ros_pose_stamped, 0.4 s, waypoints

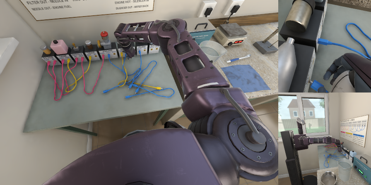R 658 -127 47, 54 33 -77, -37 -73 -57, 7, tips 14 25 91, 15 54 92, 5 37 62, -8 34 55, -18 33 50. Base. Head -19 62. Camera 112 -23 527, 44 -15 -88, -33 -94 0
pose: {position: {x: 0.6582, y: -0.1268, z: 0.0468}, orientation: {x: -0.903, y: 0.267, z: -0.227, w: 0.249}}
gripper: {position: 0.0073}
thumb: {thumb_x: 0.0144, thumb_y: 0.0253, thumb_z: 0.0908}
index: {index_x: 0.0149, index_y: 0.0537, index_z: 0.0919}
middle: {middle_x: 0.0054, middle_y: 0.0367, middle_z: 0.0620}
ring: {ring_x: -0.0080, ring_y: 0.0339, ring_z: 0.0553}
little: {little_x: -0.0180, little_y: 0.0328, little_z: 0.0502}
base: {forward: 0.0000, left: 0.0000, turn_left: 0.000}
head: {pan: -0.339, tilt: 1.084}

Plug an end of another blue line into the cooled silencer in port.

pose: {position: {x: 0.6667, y: -0.1186, z: 0.0286}, orientation: {x: -0.903, y: 0.266, z: -0.227, w: 0.249}}
gripper: {position: 0.0069}
thumb: {thumb_x: 0.0150, thumb_y: 0.0251, thumb_z: 0.0909}
index: {index_x: 0.0148, index_y: 0.0531, index_z: 0.0919}
middle: {middle_x: 0.0056, middle_y: 0.0367, middle_z: 0.0620}
ring: {ring_x: -0.0080, ring_y: 0.0338, ring_z: 0.0553}
little: {little_x: -0.0179, little_y: 0.0328, little_z: 0.0503}
base: {forward: 0.0002, left: 0.0000, turn_left: 0.000}
head: {pan: -0.337, tilt: 1.083}
